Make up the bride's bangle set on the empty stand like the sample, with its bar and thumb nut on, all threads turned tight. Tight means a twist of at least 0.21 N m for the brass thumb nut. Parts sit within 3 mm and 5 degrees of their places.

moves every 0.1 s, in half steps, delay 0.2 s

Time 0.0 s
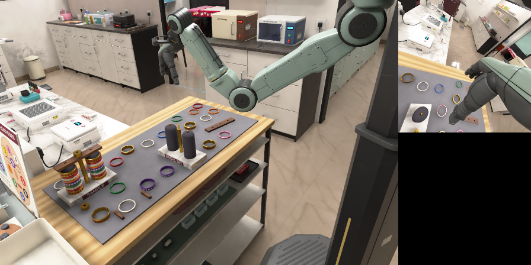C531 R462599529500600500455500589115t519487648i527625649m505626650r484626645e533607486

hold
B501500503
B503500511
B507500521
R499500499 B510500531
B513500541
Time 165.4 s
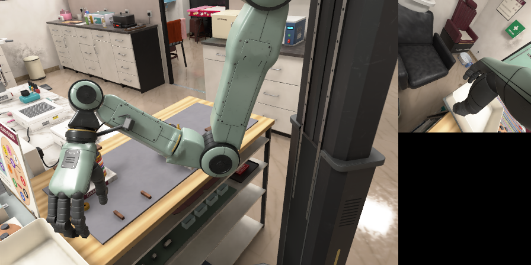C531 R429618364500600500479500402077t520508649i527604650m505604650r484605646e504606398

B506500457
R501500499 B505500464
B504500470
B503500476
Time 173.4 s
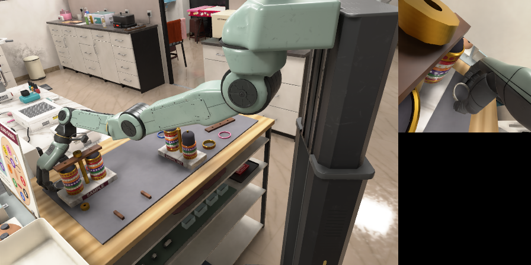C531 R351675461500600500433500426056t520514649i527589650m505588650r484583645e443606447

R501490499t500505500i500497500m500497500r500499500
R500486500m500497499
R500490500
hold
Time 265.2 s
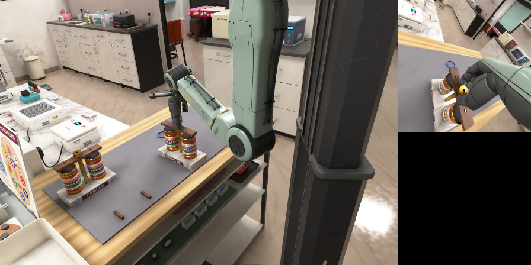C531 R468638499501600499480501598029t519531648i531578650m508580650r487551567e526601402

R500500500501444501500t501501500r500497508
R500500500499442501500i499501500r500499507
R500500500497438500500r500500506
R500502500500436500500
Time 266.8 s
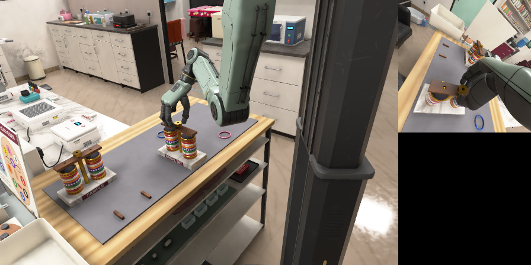C531 R468638499500600501413500450032t519530648i530581650m508582650r487548579e515595437

R500502500500502500500t500501500i500499500m500498500
R500502500499506499500t500504500i500496500m500495500
R500502500499512499500t500508500i500492500
R500500500500520500500t500509500i500496500m500495500
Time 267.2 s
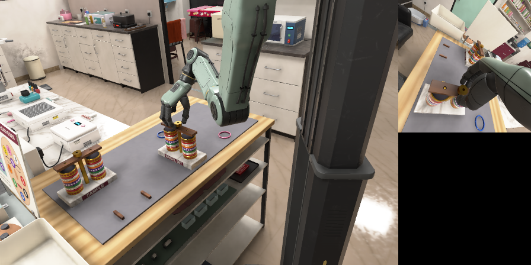C531 R468638499500600501413500450032t519530648i530581650m508581650r487548579e515595437

R500500500500540500500t500498500i500496500m500495500
R499500499500564500500t501500500i500499500m500499500
R500500497501574501500t501506498i500496499m500498499r500500499
R501500499501576501500t502514497i499495498m500497498r500500497
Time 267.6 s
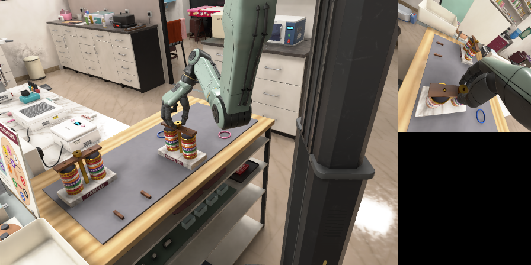C531 R468638499501600500406501467023t519534649i531577650m508576650r487548579e517596433

R500500500501576501500t502517496i499493498m499494497r500500496
R500500500500574500500
R500498500501570499500i499492498r500500497
R499498501503568500500m500494498r500500497
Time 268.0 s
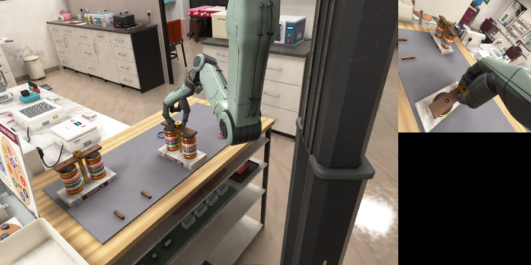C531 R468638499500600499403500524021t519535648i531576650m508575649r487548577e521600417

R497500500503564500500r500500497
R497498500503560500500t503515496r500501497
R499500501500558500500m500495498r500501497
R499500501500558500500
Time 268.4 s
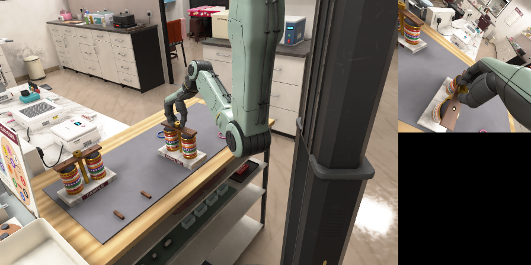C531 R468638499500600499428501569020t518536649i531575650m508574649r487549573e525601405

R499498501501558499500r500501497
R497498500501558499500
R499500501500560500500
R499500501500560500500r500502499
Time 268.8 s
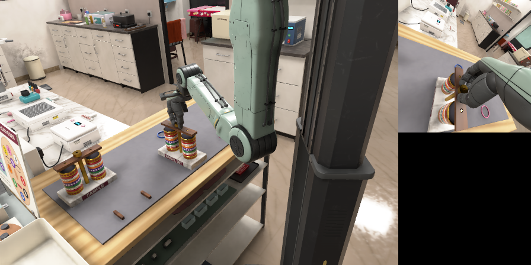C531 R468638499500600499464501593020t519536649i531575650m508574649r487550570e526601401

R499500501501564499500
R499500501500568497500
R499500501499572499500
R497500503499572499500
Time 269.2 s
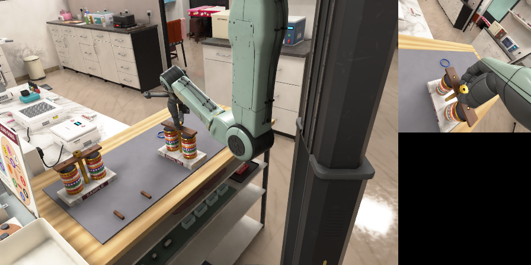C531 R468638499499600500510500599020t519536649i531575650m508574649r487552568e524601404

R499498501499562499500
R499498501499548499500
R499498501499528499500
hold
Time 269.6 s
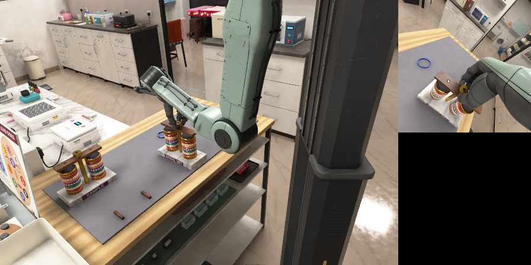C531 R468638499499600501558500581020t518536649i531575650m508574649r487552567e515600413

hold
R499498504499494499500t504513497i498493498m500496499
R499498504497484497500t502505499i499497499m500498499
R499498504499460499500t499500500i500501500m500501500
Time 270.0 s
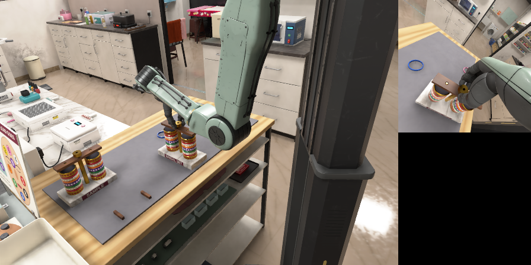C531 R468638499499600500568500574020t518536649i531575650m508574649r487552567e512599416

R499498504500436500500t499500500
R500498500500424500500t500500499i501502500m500501500
R501500499500426500500m500501500
R501502499500432500500t500499499i500503500m500502500
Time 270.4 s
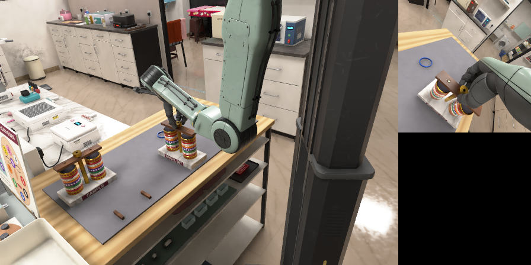C531 R468638500501600499544500590024t518533649i531576650m508576649r487552567e517600411

R501502499500436500500t499497500i500505500m500505500r500499502
R501502499501438501500m500505500r500497507
R501500501500440503500t500498500i499503500r500497508
R501500499499440501500t501500500r500498508
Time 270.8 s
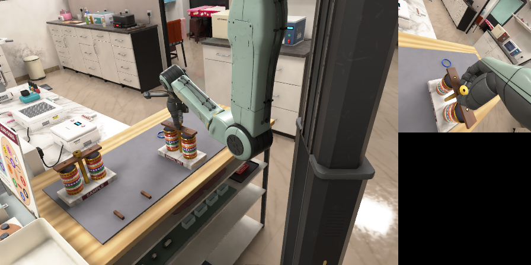C531 R468638499502600500492501600029t519531648i531579650m508578649r487552568e525601404

R501500499500440500500r500499505
R500502500500442500500r500500504
R500500500500442500500r500500502
R500500500500438500500
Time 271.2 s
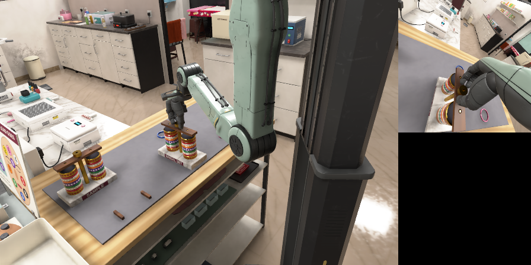C531 R468638499501600500449500586033t519530649i530582650m508581649r487548577e526601402

R500502500500436500500
R501500501499432501500
R501500501497428500500
R500500500499424499500
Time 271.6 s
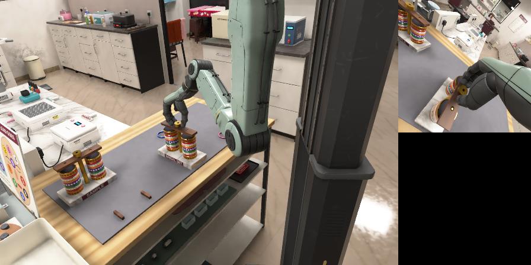C531 R468638499501600501415500553033t519530649i530582650m508582649r487549579e523601408

R500500500499422499500
R500500500499424499500
R501500501499426499500
R501500499499436499500
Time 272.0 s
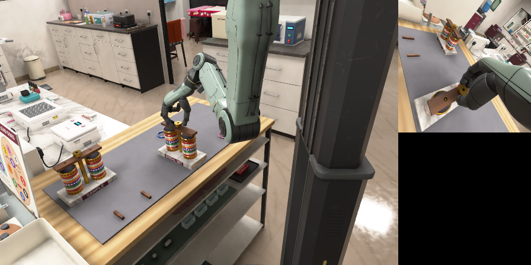C531 R468638499500600501400500499033t519530649i530582650m508582649r487549579e520599423

R500500500499452499500
R500500500499474499500
R500500497499492499500
R500500497
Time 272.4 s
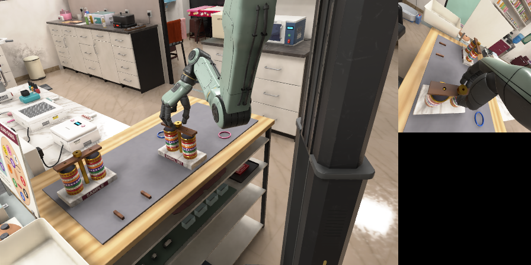C531 R468638500499600502412500453033t519530649i530582650m508582649r487549579e516595436

hold
Rt500501500
R500502500499502499500t500504500i500496500m500496500
R501502499499504499500t500508500i500493500m500493500
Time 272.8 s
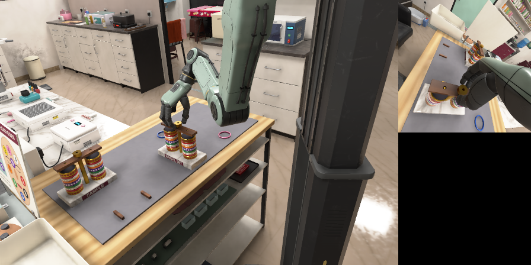C531 R468638499500600501413500450033t519530649i530582650m508582649r487549579e515595437

R501500499497510500500i500493500
R500500497499516501500t500503499i500499499m500500499
R499500499500536500500t501508498i500499499m500499499r500500497
R500500500501562499500t503514496i499496498m500496498r500500496
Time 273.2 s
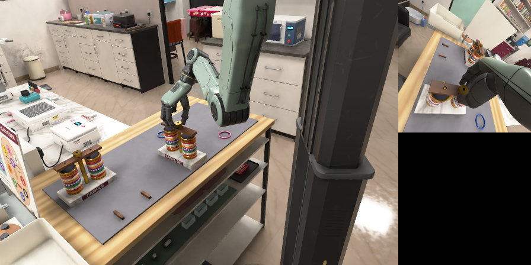C531 R468638499500600499411500454023t519534649i531577650m508576650r487549579e516595437

R500500497500574500500
R500500497501576501500t503514496i499493498m500495498r500500497
R499500499501578501500m500496499r500500497
R497498497501578501500r500500497
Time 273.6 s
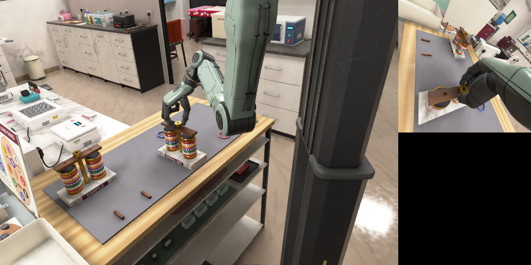C531 R468638499501600499400500492021t518536648i531577649m508575648r487549576e519598426

R497498497501574499500r500501497
R497498500501570499500t504514497r500501497
R497498500501566501500
R497498500501562501500r500501497
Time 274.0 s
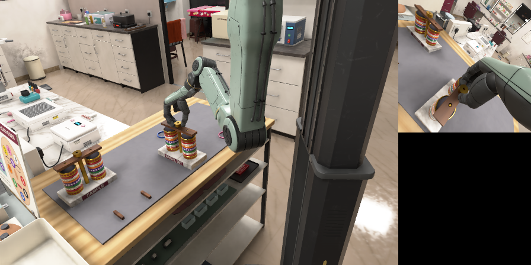C531 R468638499500600499412501548020t518536648i531577649m508575649r487549572e523601410

R497498500503560500500
R497498500503560500500
R497498500501558499500t505514496r500502499
R497498500501558499500
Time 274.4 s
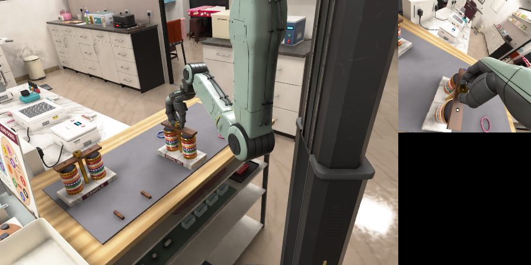C531 R468638499500600499444501583020t518536648i531577649m508575649r487550569e526601402

R496500502500560500500
R496498502500562500500
R496498502501564499500
R496500502501568499500
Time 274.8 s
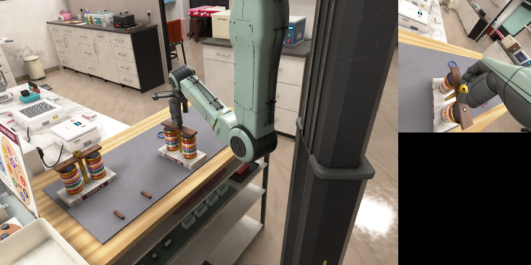C531 R468638499500600499485501599020t518537648i531577649m508575649r487552568e526601402

R497498503500572500500
R497498503500576500500
R497498503500570500500
R497498503499554499500
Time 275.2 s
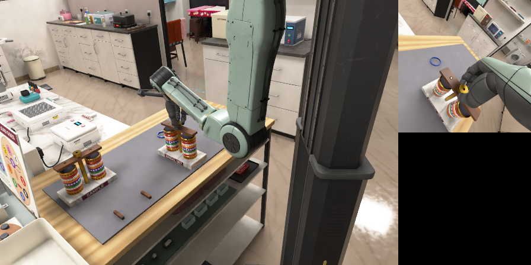C531 R468638499499600500536500593020t519537648i531577649m508575649r487552568e520601409

R499498504499534499500
hold
hold
R499498504501494499500t504510497i499495499
